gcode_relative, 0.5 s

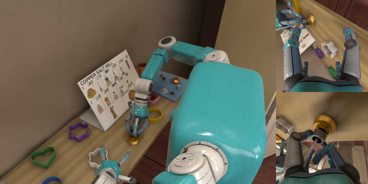R 320 -74 880, -5 48 -88, -99 -13 -2, 32, tips 0 -40 124, -17 0 79, 0 5 122, -43 0 123. L 339 145 910, 28 -77 -58, -66 28 -70, 126, tips 0 73 123, 73 0 123, 0 -73 123, -73 0 123. Base. Camera 56 627 1697, 28 -74 -62, -93 -36 1

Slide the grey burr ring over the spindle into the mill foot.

T1 G91 G1 X-0.4 Y-0.6 Z-4.5 A-1.0 B0.1 C0.4 S16.9
